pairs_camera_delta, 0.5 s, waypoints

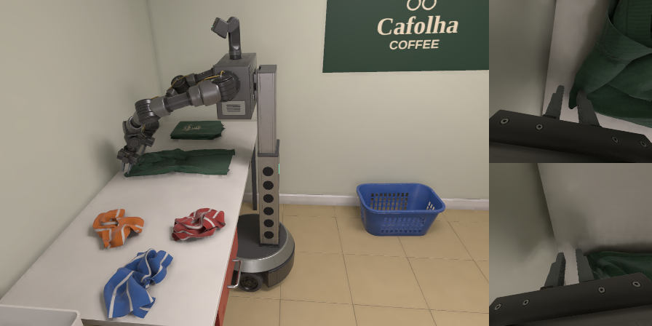R -665 -74 2148, -46 78 42, 89 42 19, 20. L -676 43 1922, -33 81 48, 93 35 5, 25. Base. Camera 1723, -4 -89 -46

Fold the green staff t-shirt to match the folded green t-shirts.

R: position x=+14 y=-52 z=-30 rotation rx=+0.2 ry=+0.8 rz=-1.4 grip=+27 | L: position x=+5 y=-52 z=-28 rotation rx=+0.0 ry=-0.1 rz=+0.2 grip=+22 | base forward=+0 left=+0 turn_left=+0.0
